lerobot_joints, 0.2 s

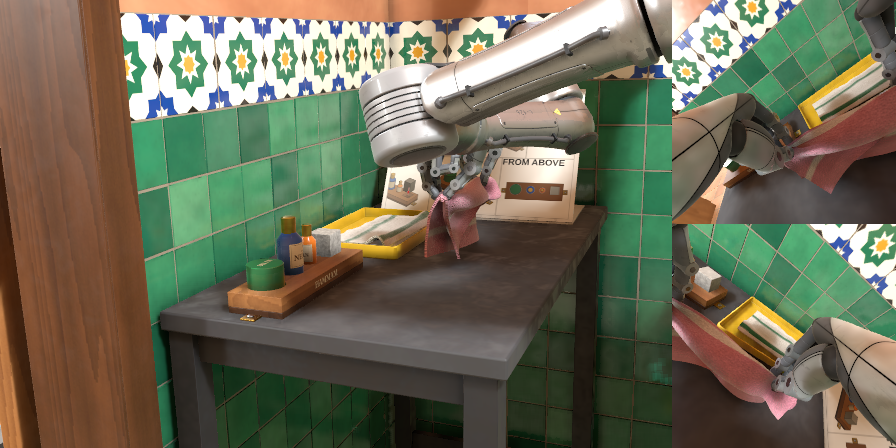R joints 54 83 -62 126 -134 58 -111, 537 -299 950, 9 0 -100, 100 2 9, 1, tips 16 39 135, 27 55 136, 7 56 136, -11 47 60. L joints 71 14 -88 116 18 -110 112, 530 -119 953, 28 1 -96, -96 -3 -28, 1, tips 19 -50 132, 24 -68 136, 6 -66 135, -11 -46 60. Torso joints 741. Base. Camera 106 1058 1186, 46 -86 -22, -88 -47 -4
{"right_j1.pos": 54.3, "right_j2.pos": 83.4, "right_j3.pos": -62.0, "right_j4.pos": 126.3, "right_j5.pos": -134.5, "right_j6.pos": 58.5, "right_j7.pos": -110.7, "right_grip.pos": 1, "right_thumb_x.pos": 16.5, "right_thumb_y.pos": 38.8, "right_thumb_z.pos": 135.4, "right_index_x.pos": 26.5, "right_index_y.pos": 55.4, "right_index_z.pos": 136.1, "right_middle_x.pos": 7.1, "right_middle_y.pos": 56.2, "right_middle_z.pos": 136.2, "right_ring_x.pos": -10.9, "right_ring_y.pos": 47.1, "right_ring_z.pos": 60.1, "left_j1.pos": 70.8, "left_j2.pos": 14.1, "left_j3.pos": -87.9, "left_j4.pos": 116.3, "left_j5.pos": 17.5, "left_j6.pos": -110.1, "left_j7.pos": 111.5, "left_grip.pos": 1, "left_thumb_x.pos": 18.7, "left_thumb_y.pos": -50.0, "left_thumb_z.pos": 131.7, "left_index_x.pos": 24.4, "left_index_y.pos": -67.8, "left_index_z.pos": 135.6, "left_middle_x.pos": 5.5, "left_middle_y.pos": -66.3, "left_middle_z.pos": 134.7, "left_ring_x.pos": -11.1, "left_ring_y.pos": -46.4, "left_ring_z.pos": 60.3, "t1.pos": 740.6, "forward.pos": 0.0, "left.pos": 0.0, "turn_left.pos": 0.0}

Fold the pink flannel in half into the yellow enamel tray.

{"right_j1.pos": 52.4, "right_j2.pos": 83.5, "right_j3.pos": -62.6, "right_j4.pos": 129.4, "right_j5.pos": -136.8, "right_j6.pos": 59.9, "right_j7.pos": -108.1, "right_grip.pos": 0, "right_thumb_x.pos": 23.5, "right_thumb_y.pos": 84.8, "right_thumb_z.pos": 111.4, "right_index_x.pos": 19.0, "right_index_y.pos": 32.5, "right_index_z.pos": 125.1, "right_middle_x.pos": 4.9, "right_middle_y.pos": 34.7, "right_middle_z.pos": 122.2, "right_ring_x.pos": -10.9, "right_ring_y.pos": 47.2, "right_ring_z.pos": 60.1, "left_j1.pos": 69.7, "left_j2.pos": 13.6, "left_j3.pos": -88.8, "left_j4.pos": 118.7, "left_j5.pos": 18.0, "left_j6.pos": -112.1, "left_j7.pos": 113.3, "left_grip.pos": 0, "left_thumb_x.pos": 22.7, "left_thumb_y.pos": -81.2, "left_thumb_z.pos": 113.3, "left_index_x.pos": 22.0, "left_index_y.pos": -46.2, "left_index_z.pos": 127.4, "left_middle_x.pos": 5.5, "left_middle_y.pos": -47.9, "left_middle_z.pos": 125.1, "left_ring_x.pos": -11.0, "left_ring_y.pos": -45.9, "left_ring_z.pos": 60.5, "t1.pos": 740.5, "forward.pos": 0.0, "left.pos": 0.2, "turn_left.pos": 0.0}
